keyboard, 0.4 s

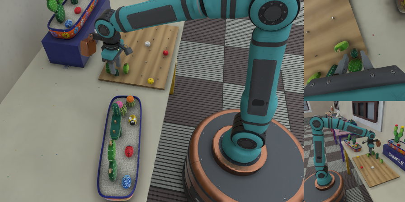R -160 769 803, 0 100 0, -37 0 -93, 38. Camera 1583, 0 78 62, 100 0 0

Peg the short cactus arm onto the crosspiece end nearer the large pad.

> f17
